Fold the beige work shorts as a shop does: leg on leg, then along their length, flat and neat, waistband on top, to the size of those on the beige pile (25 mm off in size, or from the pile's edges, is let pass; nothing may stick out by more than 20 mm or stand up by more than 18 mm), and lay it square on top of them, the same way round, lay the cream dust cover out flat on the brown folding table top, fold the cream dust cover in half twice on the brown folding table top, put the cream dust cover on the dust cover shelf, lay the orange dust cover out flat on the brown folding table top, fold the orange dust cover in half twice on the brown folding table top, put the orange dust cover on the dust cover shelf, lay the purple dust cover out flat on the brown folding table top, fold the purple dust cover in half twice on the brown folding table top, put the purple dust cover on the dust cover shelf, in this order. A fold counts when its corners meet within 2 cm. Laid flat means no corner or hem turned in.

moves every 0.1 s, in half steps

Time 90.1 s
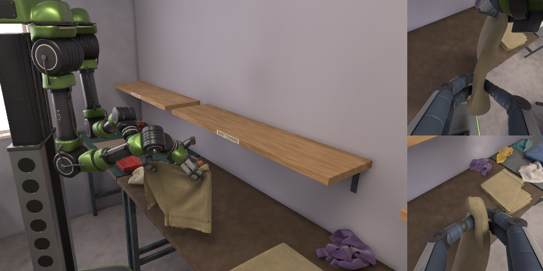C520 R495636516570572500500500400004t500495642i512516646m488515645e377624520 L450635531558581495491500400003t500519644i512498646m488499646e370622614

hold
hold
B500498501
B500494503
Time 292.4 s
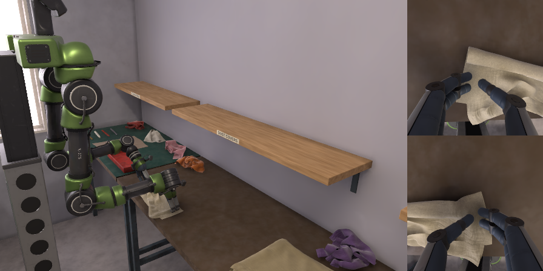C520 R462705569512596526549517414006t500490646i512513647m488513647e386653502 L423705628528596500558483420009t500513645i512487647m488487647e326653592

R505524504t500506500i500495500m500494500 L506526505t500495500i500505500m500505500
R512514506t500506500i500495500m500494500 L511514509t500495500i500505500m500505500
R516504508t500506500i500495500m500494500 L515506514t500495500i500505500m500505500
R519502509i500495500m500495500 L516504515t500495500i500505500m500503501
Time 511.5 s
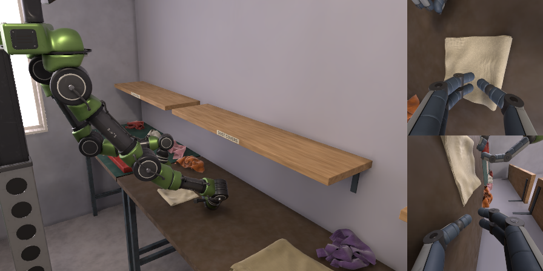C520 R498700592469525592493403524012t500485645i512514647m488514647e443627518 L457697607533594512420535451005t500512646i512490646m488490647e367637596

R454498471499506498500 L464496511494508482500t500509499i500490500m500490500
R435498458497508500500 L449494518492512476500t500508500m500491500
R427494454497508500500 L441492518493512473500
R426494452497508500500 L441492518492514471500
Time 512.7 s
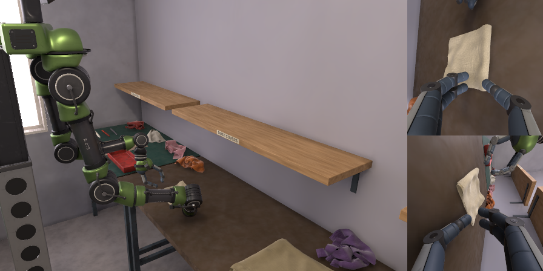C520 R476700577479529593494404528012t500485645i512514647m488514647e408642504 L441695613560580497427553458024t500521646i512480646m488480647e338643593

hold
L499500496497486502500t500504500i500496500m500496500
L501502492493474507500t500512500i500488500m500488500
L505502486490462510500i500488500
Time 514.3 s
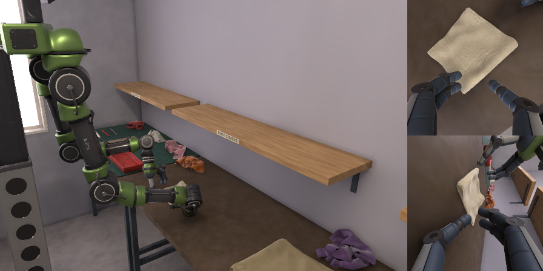C520 R476700577479529594494404528012t500485645i512514647m488514647e408642504 L444698607535592518473528408048t500533646i512468646m488468647e345643594

L505504486488456511500
L507504485488458511500
L508502487488458511500
L508502487488458511500
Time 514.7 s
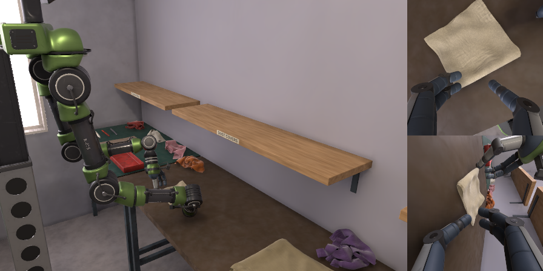C520 R476700577479529594494404528012t500485645i512514647m488514647e408642504 L445699605525595519494521402048t500533646i512468646m488468647e347642594

L506502488488458511500
L508502487488458511500
L508502487489458508500
L508506487487458507500
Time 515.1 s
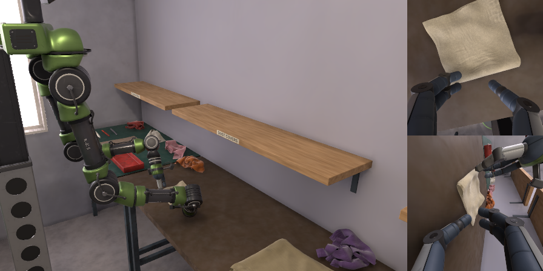C520 R476700577479529594494404528012t500485645i512514647m488514647e408642504 L447699603515597517516515402048t500533646i512468646m488468647e350642594

L506510488488458504500
L506512488487460502500
L508512487487460499500
L508512487486460498500
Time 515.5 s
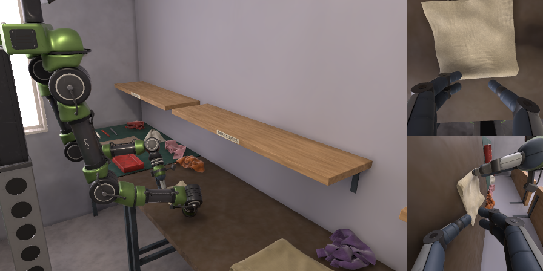C520 R476700577479529594494404528012t500485645i512514647m488514647e408642504 L448701601510599513537509408048t500533646i512468646m488468647e351642594

L509512489486462498500
L505518494492472499500
L502524496
L499532498
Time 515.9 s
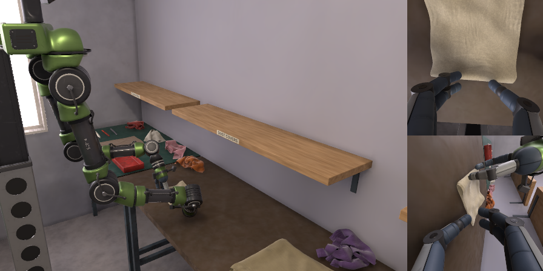C520 R476700577479529594494404528012t500485645i512514647m488514647e408642504 L449705599508599510550504414048t500533646i512468646m488468647e350642594

L499532498
L499524498
hold
L496508501t500501500
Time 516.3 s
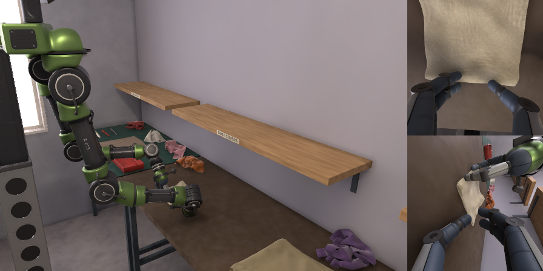C520 R476700577479529594494404528012t500485645i512514647m488514647e408642504 L449707599509599510551504414047t500531645i512468646m488468647e350642594

Lt500502500
hold
Lt500502501
Lt500498501i500504500m500504500
Lt500489501i500512500m500512500
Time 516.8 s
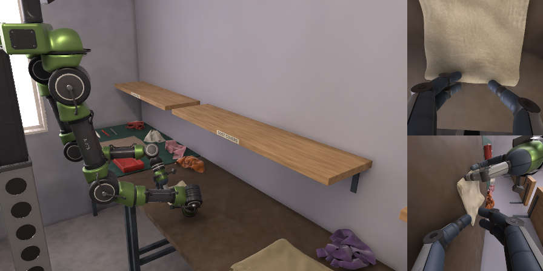C520 R476700577479529594494404528012t500485645i512514647m488514647e408642504 L449707599510599509551503414046t500532645i512468646m488469647e350642594

Lm500512500
L496508501501500502500t500495500i500512500m500512500
Lt500504500i500512500m500511500
Lt500495499i500501499m500502499
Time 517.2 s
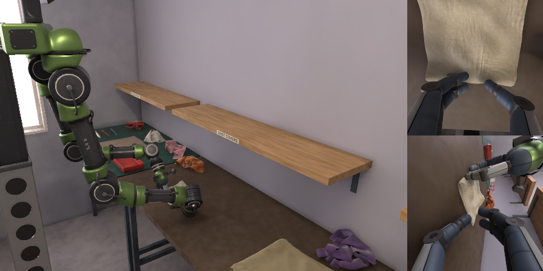C520 R476700577479529594494404528012t500485645i512514647m488514647e408642504 L449707599510599509551503414026t500526645i512482647m488483647e350642594

L495506504t500490498i500502498m500502498
Lt500488498i500502498m500502498
hold
Lt500494499
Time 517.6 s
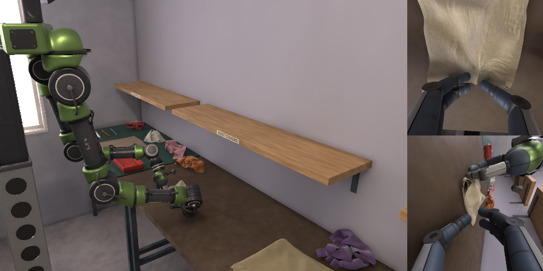C520 R476700577479529594494404528012t500485645i512514647m488514647e408642504 L449708599509599509551503414015t500517644i512484645m488486645e350642594

Lt500496499i500503500m500502500
Li500503500m500503500
Lt500497500i500503500
Lt500497500i500504500m500502500
hold
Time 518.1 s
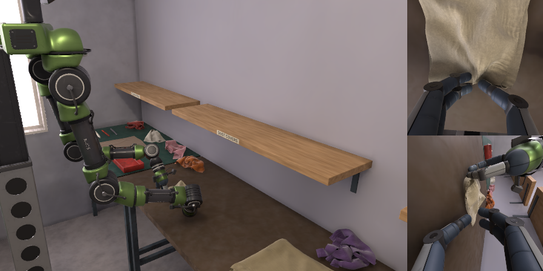C520 R476700577479529594494404528012t500485645i512514647m488514647e408642504 L449708599509599510551504414010t500514644i512485645m488489645e350642594

L497500500t500496499i500504499m500502500
L497498500i500505499m500502500
Lt500496499m500502500
Lm500502499
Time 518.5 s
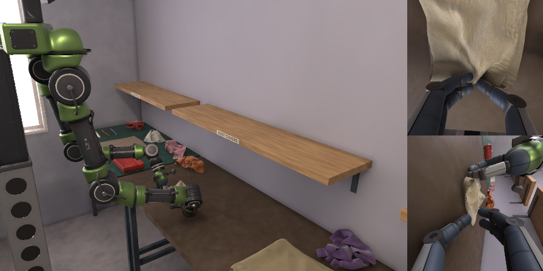C520 R476700577479529594494404528012t500485645i512514647m488514647e408642504 L449708599509599510551504414004t500511643i512488645m488491645e350642594

Lt500497499i500504499m500502499
hold
Lm500502500
hold
Lt500497499i500503499m500502500
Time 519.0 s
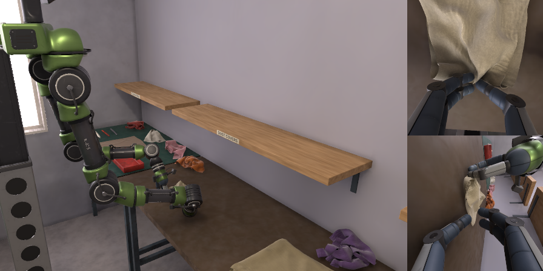C520 R476700577479529594494404528012t500485645i512514647m488514647e408642504 L449708599509599510551504414001t500509643i512490645m488492645e350642594

Lt500493497i500507498m500506498
Lt500491496i500508497m500507497
hold
Lt500494498i500507497
L497494500
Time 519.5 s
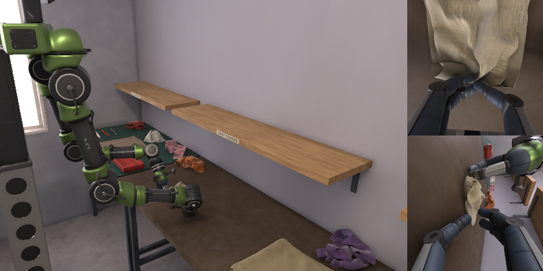C520 R476700577479529594494404528012t500485645i512514647m488514647e408642504 L449708599509599510551504414000t500505641i512492645m488496643e350642594

L496486498
L496480498i500508497m500504499
L495478496
L496482498t500494498
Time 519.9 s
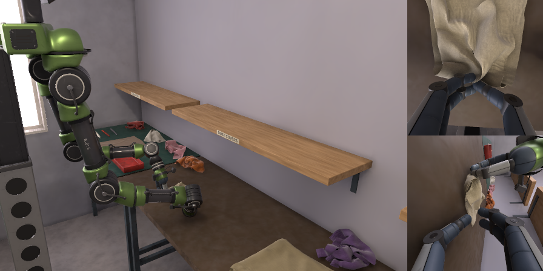C520 R476700577479529594494404528012t500485645i512514647m488514647e408642504 L449705599509599510551504414000t500505641i512492645m488497643e350642594

hold
L497494500m500504498
Li500508497m500505498
Lt500494497
hold
Lt500493497i500509497
L491500494
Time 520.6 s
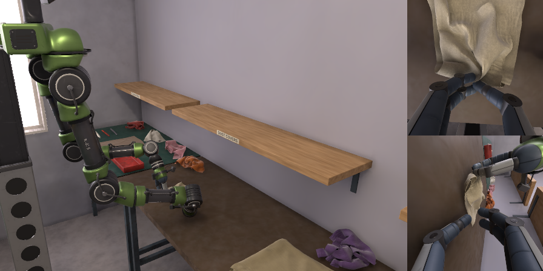C520 R476700577479529594494404528012t500485645i512514647m488514647e408642504 L448704599509599510551504414000t500504642i512492645m488497644e349642594

L480502490m500505498
L471506484
L467506482
L462506478m500505498
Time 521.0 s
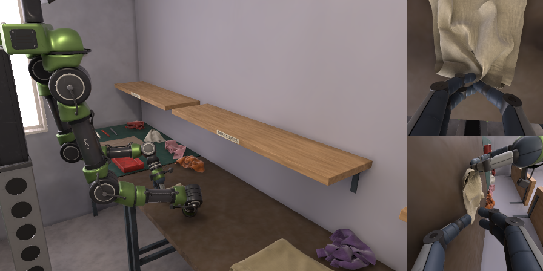C520 R476700577479529594494404528012t500485645i512514647m488514647e408642504 L445705597509599510551504414000t500505642i512493645m488497644e346643593

L456504473
L449502468i500509496
L445502466
L443502465
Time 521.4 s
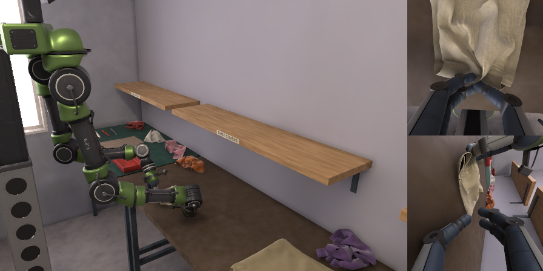C520 R476700577479529594494404528012t500485645i512514647m488514647e408642504 L438706592509599510551504414000t500505642i512493645m488497644e338644592

L443502465
L444502464
L444500464
L446500463
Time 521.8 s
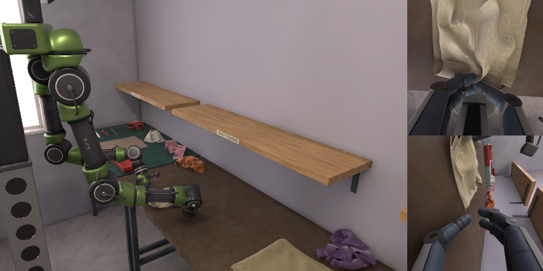C520 R476700577479529594494404528012t500485645i512514647m488514647e408642504 L429706587509599510551504414000t500505642i512493645m488497644e329644591

L444500464
L444502464
L444502464
L456502473
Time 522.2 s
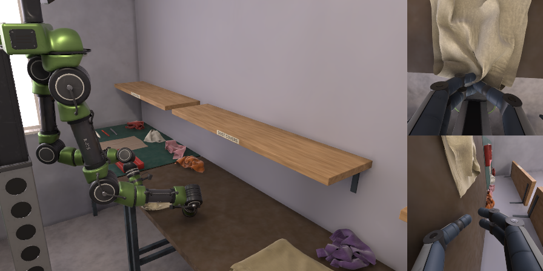C520 R476700577479529594494404528012t500485645i512514647m488514647e408642504 L421706581509599510551504414000t500505642i512493645m488497644e321643591

hold
hold
hold
hold
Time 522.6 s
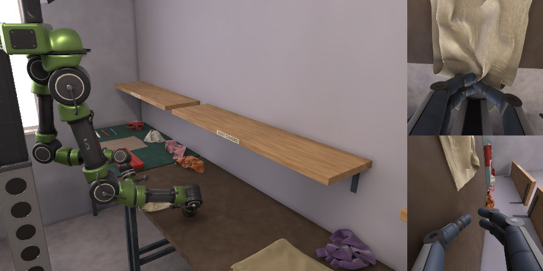C520 R476700577479529594494404528012t500485645i512514647m488514647e408642504 L418707579509599510551504414000t500505642i512493645m488497644e318643591

Lm500505498
L497498500t500498499i500503498m500499500
Lt500514502i500489500m500484502
Lt500522503i500479501m500474502
Lt500527503i500477502m500478502
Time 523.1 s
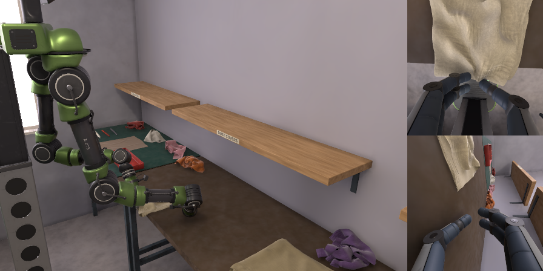C520 R476700577479529594494404528012t500485645i512514647m488514647e408642504 L418706579509599510551504414023t500520645i512480646m488480646e318643591

Li500482501m500482501
hold
Li500496500
hold
hold
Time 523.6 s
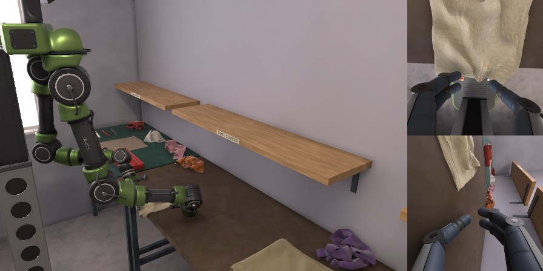C520 R476700577479529594494404528012t500485645i512514647m488514647e408642504 L418706579509599510551504414049t500534645i512467647m488467647e318643591

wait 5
L500486500
L504470502
L505456504
L507448507
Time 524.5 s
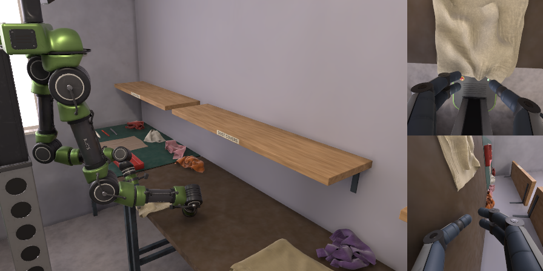C520 R476700577479529594494404528012t500485645i512514647m488514647e408642504 L418703580509599510551504414049t500534645i512467647m488467647e318643591

L507446507
L507446507
L505458504
L502474503
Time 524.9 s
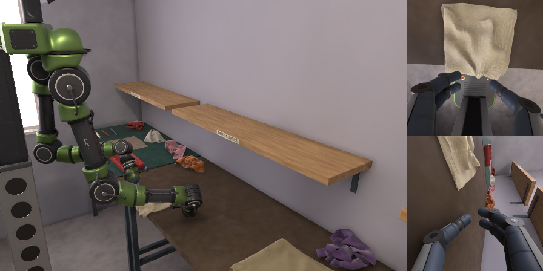C520 R476700577479529594494404528012t500485645i512514647m488514647e408642504 L420695581509599510551504414049t500534645i512467647m488467647e319643591

hold
hold
hold
hold
R494496502491508501500t500493500i500507500m500507500 L503498510504512499500
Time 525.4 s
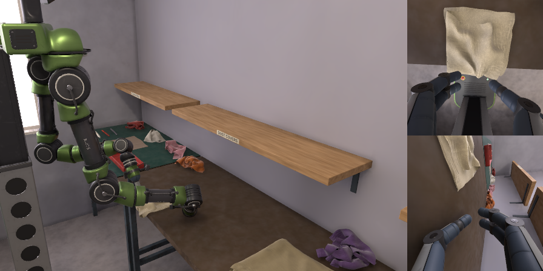C520 R476700577479529594494404528012t500485645i512514647m488514647e408642504 L420694581509599510551504414049t500534645i512467647m488467647e320643591

R489494505485516503500t500485500i500515500m500515500 L504496522509524499500
R485490506481522504500t500482500i500518500m500518500 L506496533513534498500
R483490507479524505500 L506494535515538497500
R482488506479526505500 L506494535516540498500
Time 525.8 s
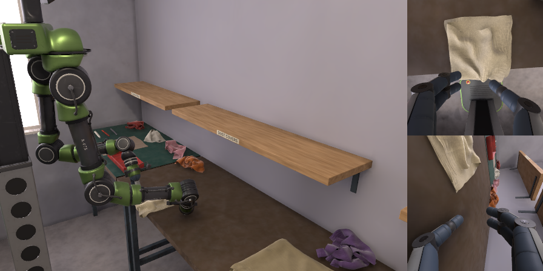C520 R474700578487537592499407537045t500468646i512530647m488530647e403643502 L421693585512598514537509408049t500534645i512467647m488467647e322643591

R483490507477526506500 L509492536516540498500
R483490507477526506500 L509492536516540498500
R483490507477526506500 L509492536516540498500
R481490509477526506500 L507494537516540498500
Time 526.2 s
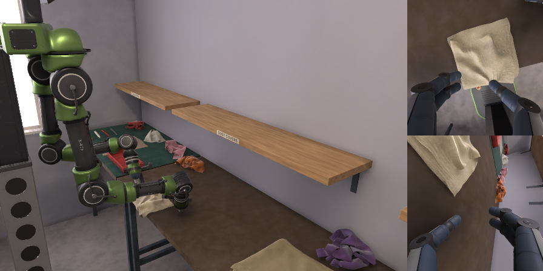C520 R472698579499548588508412548050t500466645i512533647m488533647e397644501 L423692591516597519517516403049t500534645i512467647m488467647e325643590

R481488509479526505500 L507494537516540498500
R483488507478526504500 L507494537516540498500
R483490507477526506500 L507492537516540498500
R483490507477524506500 L507494537516540498500
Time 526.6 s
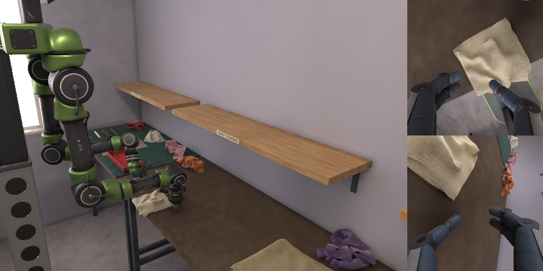C520 R470697580509558581518419556050t500466645i512533647m488533647e394644500 L424691597522595523495525403049t500534645i512467647m488467647e327644590

R481488509477524506500 L509494536515540497500
R481490509481526509500 L512498533512540496500
R479492508484526512500 L514500529510542493500
R477494506488526514500 L516504525507542493500
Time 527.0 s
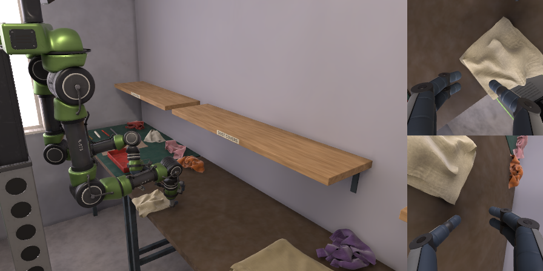C520 R468696581517567572530427561050t500466645i512533647m488533647e394644500 L426691602530592524475532408049t500534645i512467647m488467647e330644590

R476494508488526514500 L516506525506542491500
R476494508489526515500 L516506525506542491500
R476494508489526515500 L516506525506542491500
R476496508489526515500 L519504526506540491500
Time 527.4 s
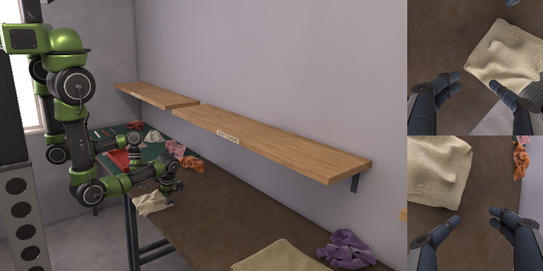C520 R464696582521573565545434560050t500466645i512533647m488533647e395644500 L429692606539590519456536417049t500534645i512467647m488467647e331644591

R476496508489526515500 L519504526506540491500
R477496506489526515500 L519506526506540491500
R476496508489526515500 L518506524505542489500
R477496506489526515500 L518506524505542489500
